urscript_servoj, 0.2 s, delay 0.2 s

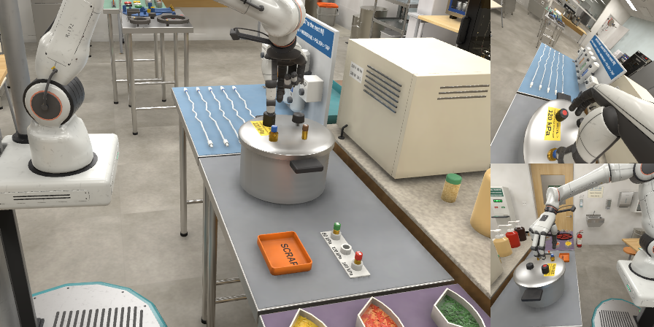R joints 8 17 93 17 80 -118, 621 56 271, 1 -1 -100, 31 95 0, 89, tips 21 13 177, 34 123 178, 9 122 178, -14 57 94, -30 55 85. Torso joints 521. Base. Camera 333 -1186 735, 15 87 -46, 99 -15 5
servoj([0.1416, 0.3002, 1.6225, 0.2974, 1.3887, -2.0552])
rq_move(89)
set_thumb([0.021, 0.013, 0.177])
set_index([0.034, 0.123, 0.178])
set_middle([0.009, 0.122, 0.178])
set_ring([-0.014, 0.057, 0.094])
set_little([-0.030, 0.055, 0.085])
set_torso([0.521])
set_base([0.000, 0.000, 0.0000])

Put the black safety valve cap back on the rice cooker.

servoj([0.0975, 0.3982, 1.4959, 0.2038, 1.5829, -2.2743])
rq_move(112)
set_thumb([0.021, 0.016, 0.177])
set_index([0.034, 0.115, 0.178])
set_middle([0.009, 0.115, 0.178])
set_ring([-0.014, 0.057, 0.095])
set_little([-0.029, 0.055, 0.085])
set_base([0.000, 0.000, 0.0001])
